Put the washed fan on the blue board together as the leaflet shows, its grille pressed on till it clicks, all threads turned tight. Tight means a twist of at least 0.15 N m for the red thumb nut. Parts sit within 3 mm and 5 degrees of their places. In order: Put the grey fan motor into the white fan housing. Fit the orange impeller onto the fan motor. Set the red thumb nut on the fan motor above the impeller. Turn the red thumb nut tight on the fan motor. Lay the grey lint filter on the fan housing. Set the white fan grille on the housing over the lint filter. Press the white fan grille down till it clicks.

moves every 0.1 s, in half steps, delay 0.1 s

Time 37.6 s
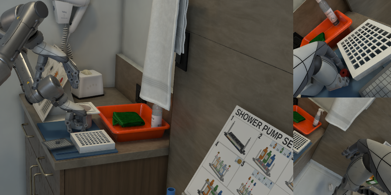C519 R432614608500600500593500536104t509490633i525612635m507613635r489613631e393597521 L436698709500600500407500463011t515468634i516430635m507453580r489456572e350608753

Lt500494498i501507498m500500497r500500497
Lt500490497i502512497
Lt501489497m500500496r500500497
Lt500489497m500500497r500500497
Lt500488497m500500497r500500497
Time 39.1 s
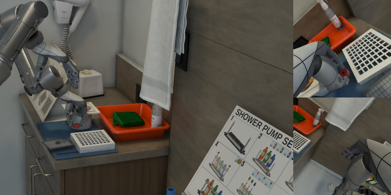C519 R432614608500600500593500536104t509490633i525612635m507613635r489613631e393597521 L436683708501600500408500461009t516467634i517432635m507452568r489454560e349597754

L497438526500480500500t500489497
L498468540500472502500t500489497
L499486556500468502500t500489497
L498496566500466500500t500489497
L498498574500464500500t500489497e496498504
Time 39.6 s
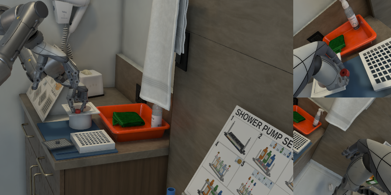C519 R432614608500600500593500536104t509490633i525612635m507613635r489613631e393597521 L436674718500600499419500442009t516467634i517432635m507452568r489454560e348592755

L498498576500464500500t500489497
L496496570502468500500t500489497
L496500562502472500500t500489497
L497498550500478500500t500489497
L498498536500484500500t500489497
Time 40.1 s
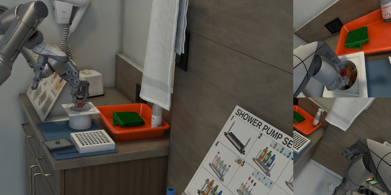C519 R432614608500600500593500536104t509490633i525612635m507613635r489613631e393597521 L436674736500600499439499421009t516467634i517432635m507452568r489454560e345592758

L497498520t500489497
L498498506t500489497
Lt500489497
Lt500489497
L498500500502498500500t500489497
